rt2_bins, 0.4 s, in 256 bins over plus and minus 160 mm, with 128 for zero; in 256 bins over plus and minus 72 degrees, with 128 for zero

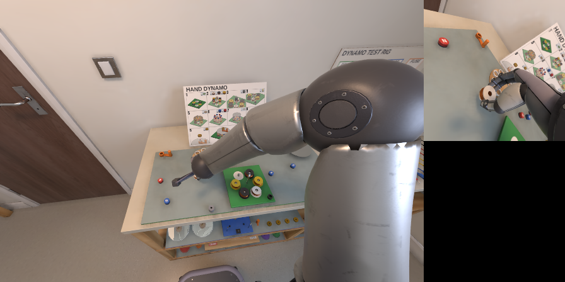R 453 4 66, 1 0 -100, 99 14 1, 28, tips 13 17 105, 21 58 106, 5 58 105, -8 34 49. Base. Camera 132 -12 544, 72 -9 -69, -13 -99 0

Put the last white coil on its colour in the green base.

0 127 59 129 128 128 128 212 128 128 128 128 128 128 128 128 128 128 128 127 128 128 128
